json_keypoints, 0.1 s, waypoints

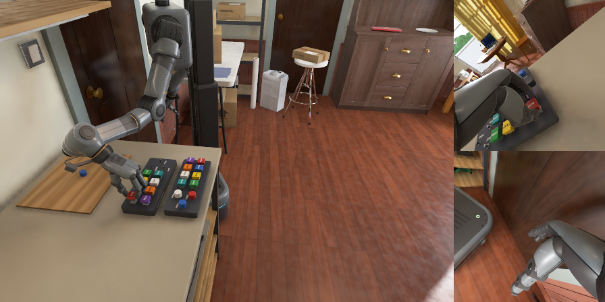R 28 -368 568, -25 1 -97, 97 0 -25, 96, tips 17 -13 122, 29 106 123, 6 107 125, -18 107 121. L 324 658 868, -6 5 -100, 87 -48 -7, 22, tips 17 -27 123, 25 -66 124, 6 -65 125, -13 -42 57. Base. Camera 271 1337 1468, -30 -76 -58, -93 36 1
{"right": {"points": [57.8, -368.7, 684.7, -28.1, -368.0, 582.8, 84.3, -367.8, 554.1], "thumb": [16.8, -12.7, 121.9], "index": [29.1, 106.0, 123.5], "middle": [5.6, 107.0, 124.6], "ring": [-18.0, 106.8, 121.1]}, "left": {"points": [331.1, 652.6, 987.7, 342.6, 648.0, 866.5, 305.7, 668.4, 869.6], "thumb": [17.1, -26.8, 123.4], "index": [25.3, -66.2, 124.1], "middle": [5.6, -64.9, 124.6], "ring": [-13.5, -42.1, 56.9]}, "base": [0.0, 0.0, 0.000]}

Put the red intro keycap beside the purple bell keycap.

{"right": {"points": [57.8, -368.8, 684.6, -28.1, -368.1, 582.7, 84.3, -367.8, 554.0]}, "left": {"points": [332.6, 651.3, 981.5, 337.1, 650.5, 860.8, 312.8, 665.0, 863.1], "thumb": [17.8, -39.0, 120.4], "index": [25.3, -61.1, 123.0], "middle": [5.6, -57.8, 122.2], "ring": [-13.3, -41.3, 57.4]}}
